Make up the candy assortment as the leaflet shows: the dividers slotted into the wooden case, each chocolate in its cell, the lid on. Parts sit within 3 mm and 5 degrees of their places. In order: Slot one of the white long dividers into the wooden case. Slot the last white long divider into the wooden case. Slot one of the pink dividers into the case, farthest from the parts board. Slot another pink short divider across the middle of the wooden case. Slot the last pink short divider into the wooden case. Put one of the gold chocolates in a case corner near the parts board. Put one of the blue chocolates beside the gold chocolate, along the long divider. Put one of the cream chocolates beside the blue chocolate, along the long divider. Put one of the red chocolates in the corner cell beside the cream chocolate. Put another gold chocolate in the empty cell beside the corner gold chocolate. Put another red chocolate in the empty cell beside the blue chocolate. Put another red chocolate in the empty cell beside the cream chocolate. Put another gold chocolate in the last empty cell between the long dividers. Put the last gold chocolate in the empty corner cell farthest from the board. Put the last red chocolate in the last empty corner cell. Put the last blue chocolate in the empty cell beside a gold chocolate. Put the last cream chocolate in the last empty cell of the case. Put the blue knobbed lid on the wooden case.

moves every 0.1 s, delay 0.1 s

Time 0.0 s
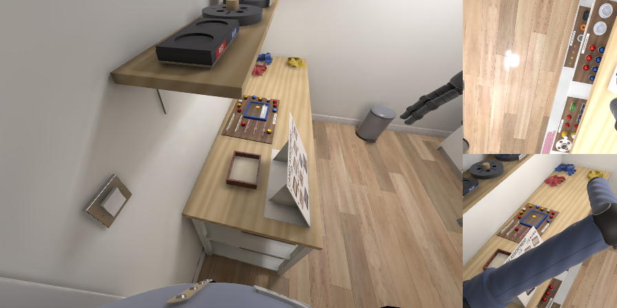C548 R671590371500600501401500512152t500408677i515590678m485590678e667473263

R499498499
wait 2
R499498498
R500497497
R501497497
R502497497501501500500
R502497496
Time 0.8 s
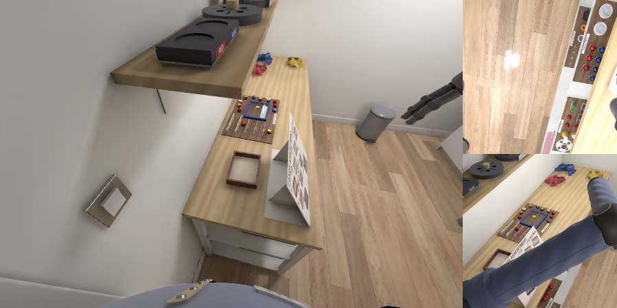C548 R672590370500600501401500512152t500408677i515590678m485590678e667473263

R503496495
R503496495
R503496495501501500500
R504495494
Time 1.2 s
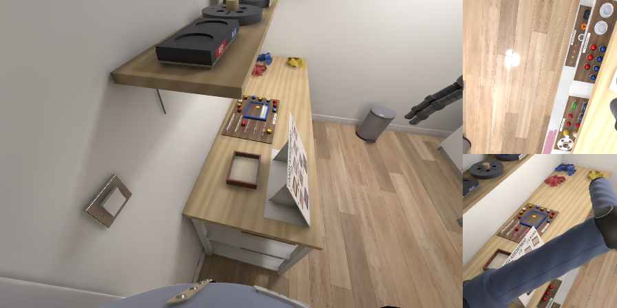C548 R674589369500600501401499513152t500408677i515590678m485590678e668474260

R506495493e501500496
R506495493501501500500e501500496
R505495493
R506495492501501501500
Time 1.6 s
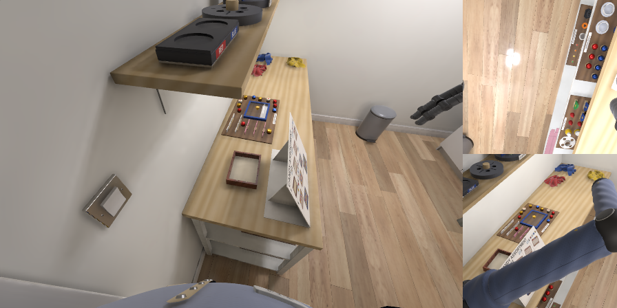C548 R676588367499600503401499514152t500408677i515590678m485590678e669473257

R507495492501501501500
R508496491
R507495490501501500500e503501492
R507495490501502501500e503502491
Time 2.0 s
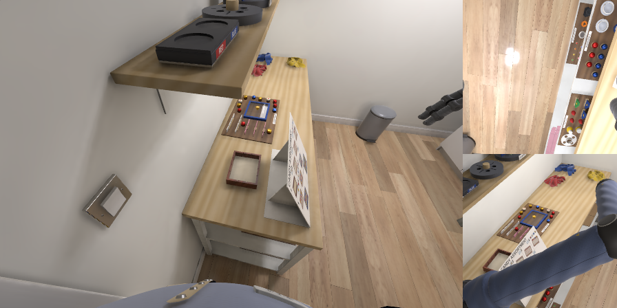C548 R680587364498600504401497515152t500408677i515590678m485590678e670474252

R508495490501502501500e504504491
R508495490e505505490
R508495489501501500500e505504489
R508496488502501501500e505505488
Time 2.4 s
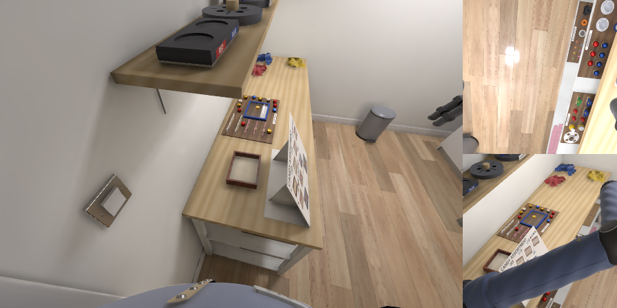C548 R684585360497600506402496517152t500408677i515590678m485590678e672475247

R508496488502501501500
R508497488501502501500
R508497488501502501500
R509498487501501501500e505506488
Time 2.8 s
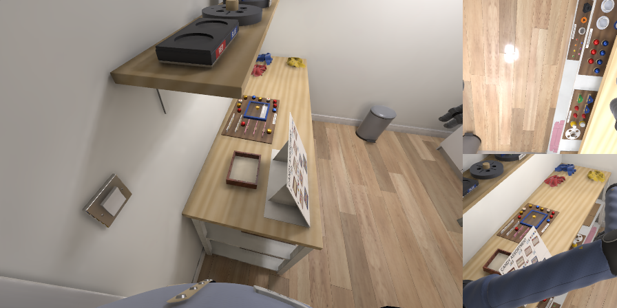C548 R688584355495600509402494519152t500408677i515590678m485590678e674477240

R508497487502501502500e505506487
R507498487
R507499487502501501500
R507500487502501502500
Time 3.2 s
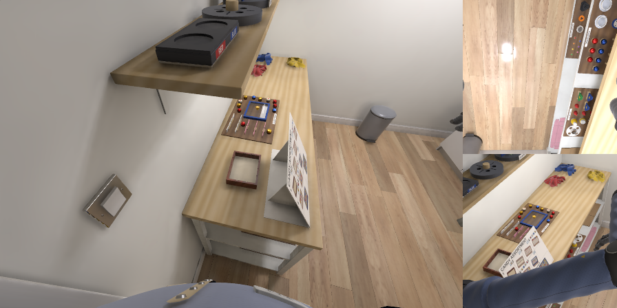C548 R692584350493599511403491521152t500408677i515590678m485590678e676479233

R507500486502501502500
R507501487501501502500
R506502487501501502500e504508489
R505502488502501502500
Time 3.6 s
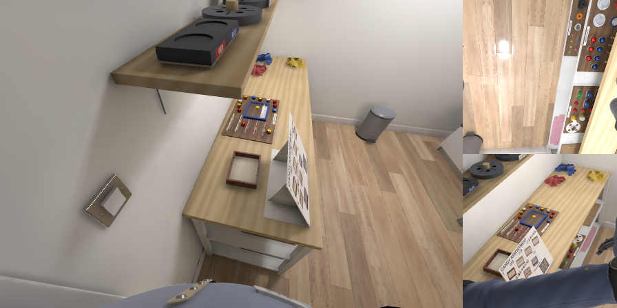C548 R696585345490598514403487522152t500408677i515590678m485590678e678484225

R504502488502501502500
R504503488502501503500
R504504488502500503500
R503505489502500503500
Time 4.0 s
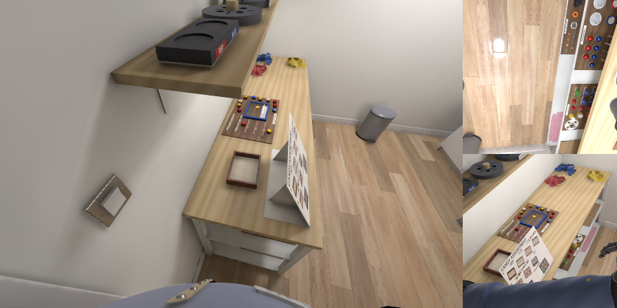C548 R698587340486597518404482523152t500408677i515590678m485590678e680488218

R502506490502500502500
R501506491502500502500
R500506491502500503500e507519490
R499507491502500503500e508521490
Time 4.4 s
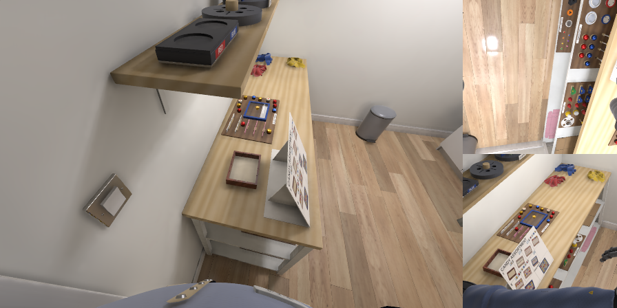C548 R700590336482596521405478522152t500408677i515590678m485590678e682494212

R499508492502500503500e507520491
R498508494502499504500e507520493
R497509495503499504500e506519493
R496509495503499503500e506520493
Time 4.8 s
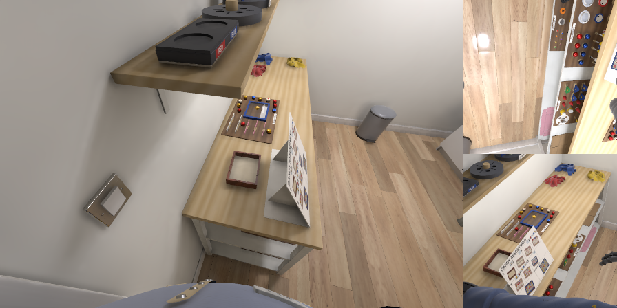C548 R700594333477594524406472521152t500408677i515590678m485590678e685502207

R494509496502499503500e507522495
R494509497502498503500e507522497
R494509499503498503500e506522497
R492509500503498504500e506523498
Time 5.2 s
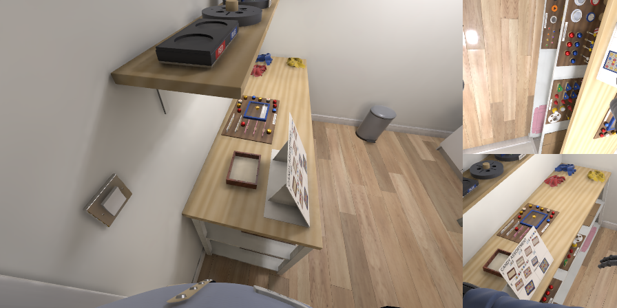C548 R698599332472592527407466517152t500408677i515590678m485590678e687510203

R491509501502498504500e506522499
R490509502502498503500e506522501
R489509503503497503500e505521500
R488509504503497504500e505522502
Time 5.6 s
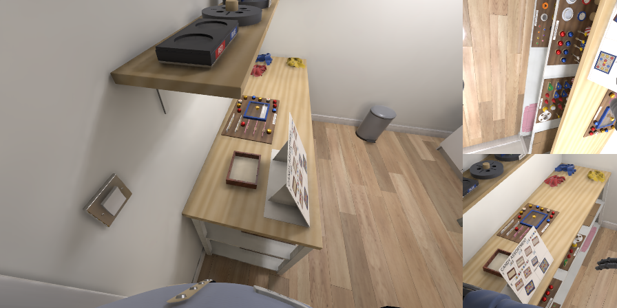C548 R695603333466589530409461513152t500408677i515590678m485590678e689519202

R488508505503497504500e505522504
R487507506503497503500e505522505
R486507507503497503500e505522505
R485507508503496503500e505522507
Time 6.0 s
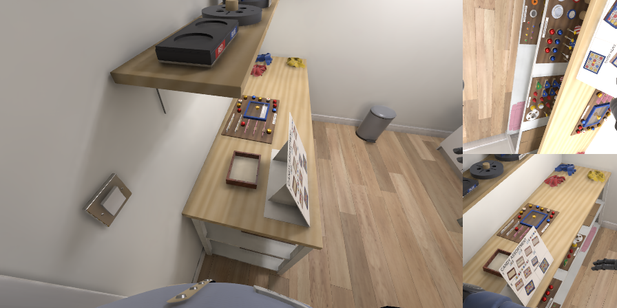C548 R690608336460586532411456507152t500408677i515590678m485590678e691528202

R484506510503496503500e504520510
R484505510503496503500e504520509
R483505510503496502500e503519511
R483503512503495502500e504517512
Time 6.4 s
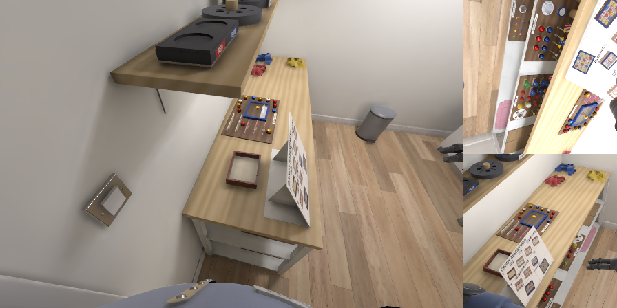C548 R683611340454582533413451500152t500408677i515590678m485590678e693536204

R481503512503495503500e503517514
R481502513503495502500e503514513
R481501513503495502500e503514514
R481500513503495502500e503515515
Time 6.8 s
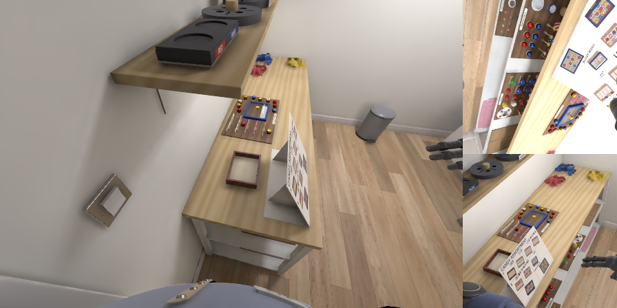C548 R676613346449579533415449491152t500408677i515590678m485590678e694543209

R480499514503495502500
R480498514503495501500
R479498514503495501500
R479496514503494501500
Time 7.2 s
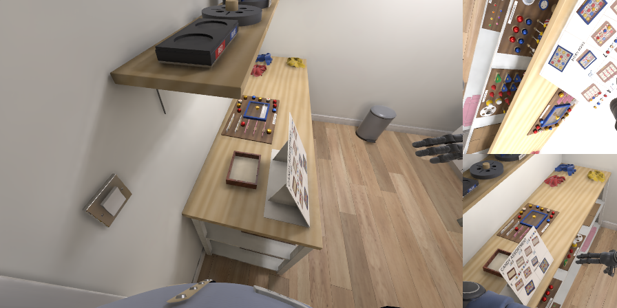C548 R667613352444577532417447482152t500408677i515590678m485590678e695548215

R479495514503494501500
R480495514503494501500
R479494514503494501500e501506518
R479493514503495500500
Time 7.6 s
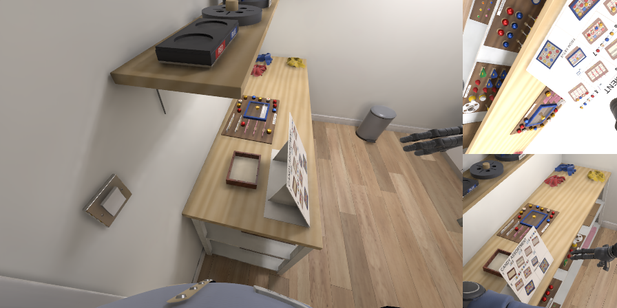C548 R659612359440574530420447473152t500408677i515590678m485590678e696552223

R479492514503495500500
R479493513503494500500
R480491513503494499500
R481492512502494499500e500498519
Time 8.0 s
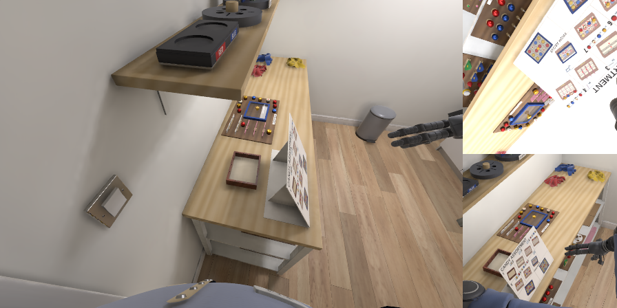C548 R650610365438573528423448464152t500408677i515590678m485590678e696555231

R481493511502494499500e500489517
R478491512503493498500e500486519
R474491514503492497500e498487524
R472493515502491496500e497487529
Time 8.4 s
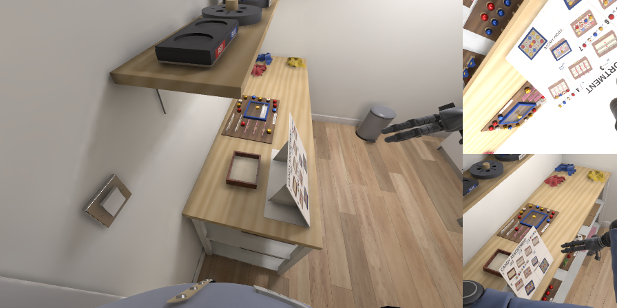C548 R645608369437573526424450458152t500408677i515590678m485590678e695554236

R475496514502491496500e496490528
R479499511501492495500e498490525
R484501507501494495500e497491519
R486501505501495495500e496492517
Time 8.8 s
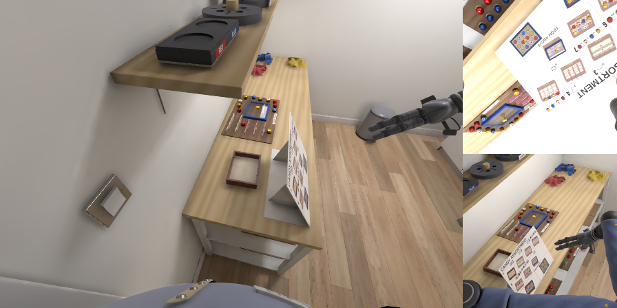C548 R636607375439576520427456447152t500408677i515590678m485590678e695548247

R487502504500495495500e498491517
R488502504500494495500e496491519
R489502504500494495500e496490518
R491503503500495494500e495489517
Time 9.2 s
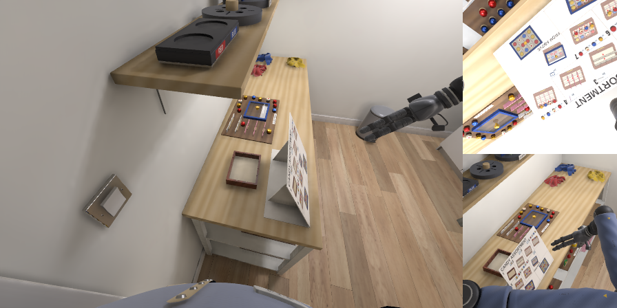C548 R630609377443580516429461441152t500408677i515590678m485590678e693545254

R492502503500495494500e496487515
R493501502500495494500e495486515
R494500501500495493500e494486516
R495500501500495493500e495486514
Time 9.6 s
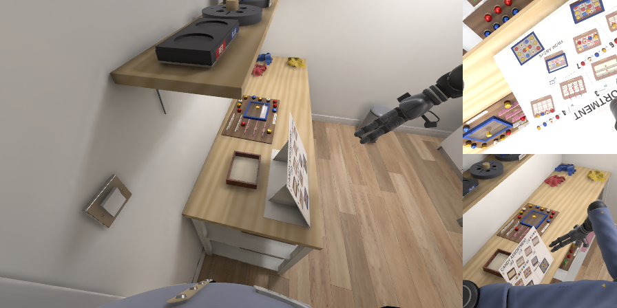C548 R628611379449585511431467436152t500408677i515590678m485590678e691539260

R496500501500495494500e495487513
R498499501500496494500e495485511
R499498500500496494500
R499497500500496494500e494485511
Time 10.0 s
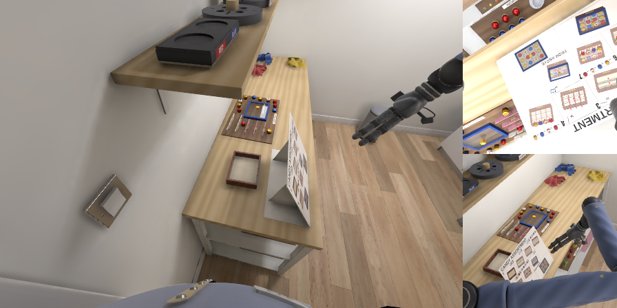C548 R627611379456590508433473431152t500408677i515590678m485590678e689532265

R500498499499496494500
R501496499500496493500e494484510
R502497499500497493500e494483508
R503496499500497494500
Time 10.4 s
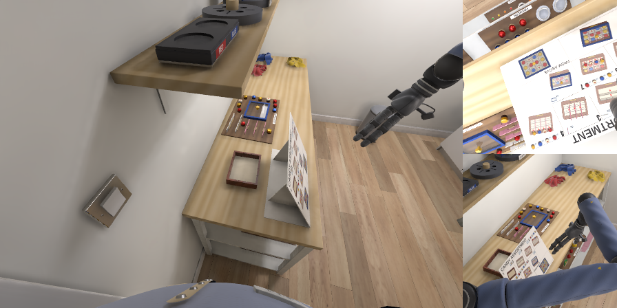C548 R628611379464593505435479427152t500408677i515590678m485590678e687526269

R503496499500497495500e494486507
R504495499500497494500e494483506
R505495498500497494500e494485506
R505495498499498494500e495488506
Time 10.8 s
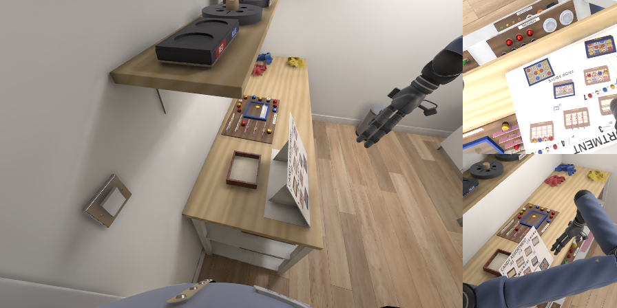C548 R630610379472596504437484424152t500408677i515590678m485590678e685519271

R506495498499498495500e495487505
R506494498500498495500e494485504
R506494497500498495500e495488503
R505493497500498495500e495489504
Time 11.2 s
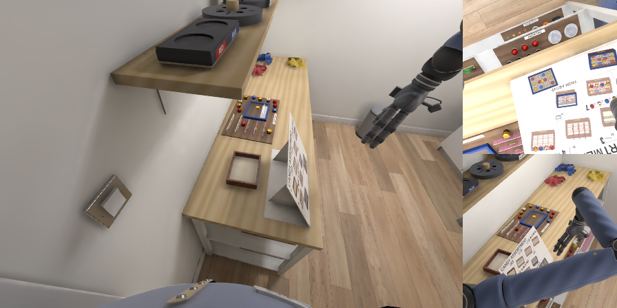C548 R633609379479598502438489422152t500408677i515590678m485590678e683512273

R506494498500498495500e495489504
R506494498500498495500e495489503
R506494497499499495500e495490503
R506493497500499496500e495491503
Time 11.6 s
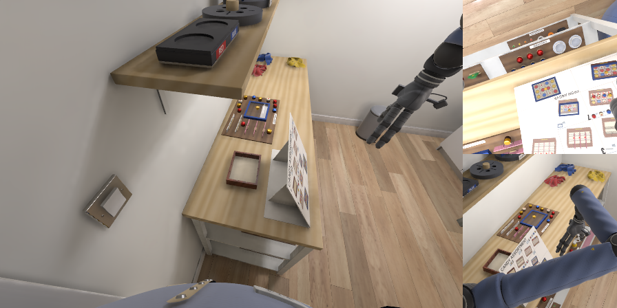C548 R637607378486599502440493420152t500408677i515590678m485590678e681507274

R506494497500499496500e496492502
R505494498500499496500e496492502
R504495498500499497500e496492503
R504494498500499497500e497493501
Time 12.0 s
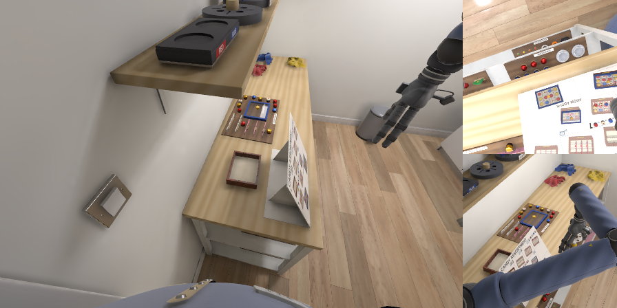C548 R640605377492600501441496419152t500408677i515590678m485590678e679502274

R505494497500499497500e497494502
R504495497499499497500e497495502
R504495498e497495502
R503495498500500498500
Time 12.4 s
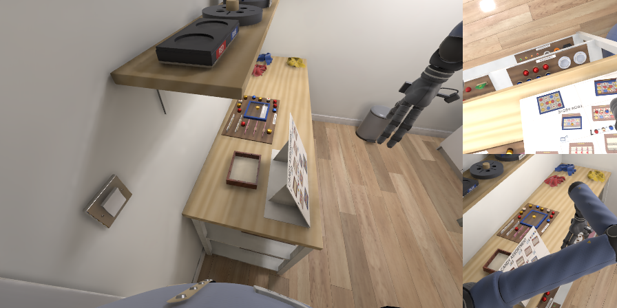C548 R643603377496600500442498418152t500408677i515590678m485590678e677499274

R503495498500499497500
R502496497
R501497498
R501497498500500499500e498497501
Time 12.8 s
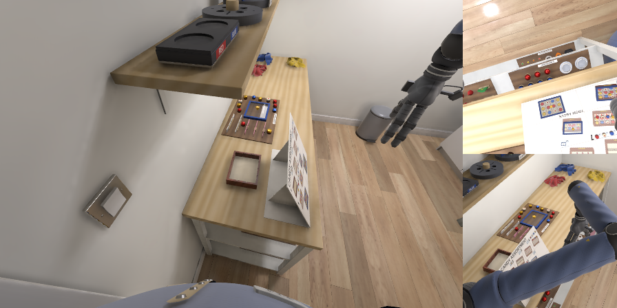C548 R645602376499600500443499418152t500408677i515590678m485590678e677497273

hold
R499497499500500499500
hold
hold
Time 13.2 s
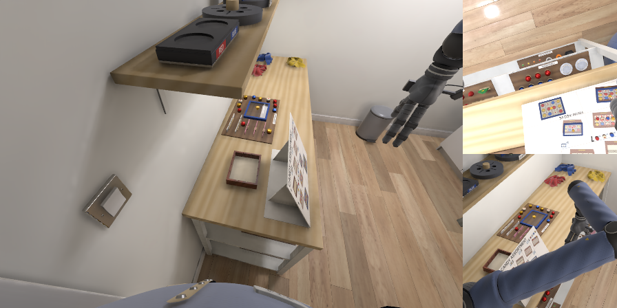C548 R645601376500600500443500418152t500408677i515590678m485590678e676496273

hold
R499498498
hold
R498497498
R498496497
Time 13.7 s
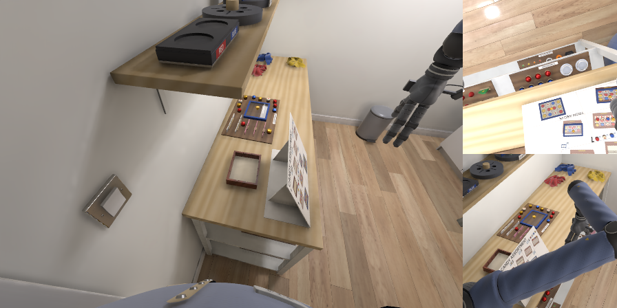C548 R645601376500600500443500418152t500408677i515590678m485590678e676496273

R498497498
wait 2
Rt500501500i500498500m500498500
Rt500493496i500499500m500499500
Rt500509504i500484505m500484505
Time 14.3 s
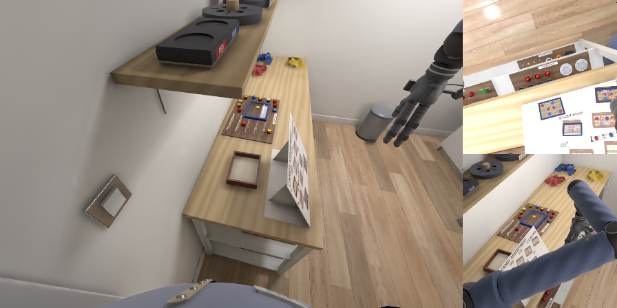C548 R645601375500600500443500418152t500408677i515590678m485590678e676496273

Rt500519507i500484505m500484505
Ri500484504m500484504
Rt500520506i500484503m500484503
Rt500520505i500484503m500484503
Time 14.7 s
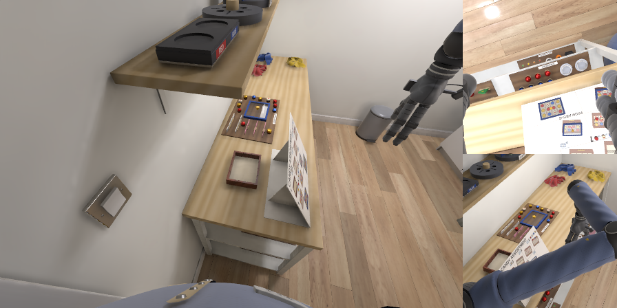C548 R645601375500600500443500418129t500423682i515574683m485574683e676496273

Rt500519504i500484502m500484502
Ri500484501m500484501
Rt500507500i500484500m500484500
Rt500504500i500484500m500484500
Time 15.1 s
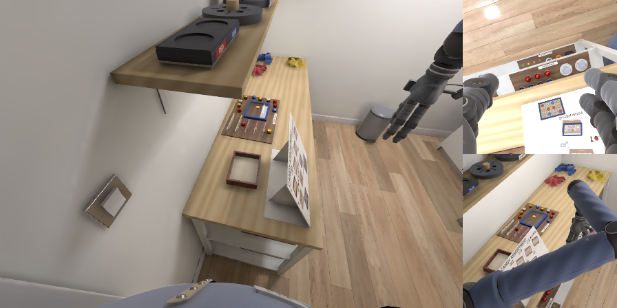C548 R645601375500600500443500418088t500444687i515555686m485555686e676496273

Rt500505499i500484499m500484499
Rt500507499i500487498m500487498
Rt500507499i500490498m500490498
Rt500508499i500493498m500493498
